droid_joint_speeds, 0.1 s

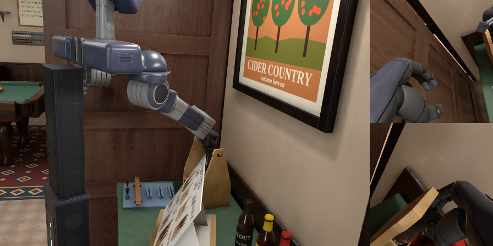R joints -15 62 -70 41 19 -61 68, 628 108 230, 7 0 -100, 100 -1 7, 16, tips 13 32 123, 25 61 124, 7 64 124, -10 43 56, -22 41 51. L joints 88 69 -66 117 67 -85 19, 423 359 443, 0 -1 -100, -100 0 0, 31, tips 15 -24 125, 24 -70 125, 7 -70 125, -10 -40 66, -22 -39 59. Torso joints 795. Base. Camera -406 -1053 788, 58 77 -27, 81 -59 6

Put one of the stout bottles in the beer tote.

[0.00, 0.00, 0.00, -0.01, 0.00, 0.01, -0.01, 0.98, -0.039, -0.180, 0.080, 0.029, 0.081, 0.030, 0.001, 0.100, 0.040, 0.000, 0.000, 0.000, 0.000, 0.000, 0.000, -0.01, 0.00, 0.00, -0.01, 0.00, 0.00, 0.00, 0.68, 0.000, 0.000, 0.000, 0.000, 0.000, 0.000, 0.000, 0.000, 0.000, 0.000, 0.000, 0.000, 0.000, 0.000, 0.000, 0.000, 0.000, 0.000, 0.00]
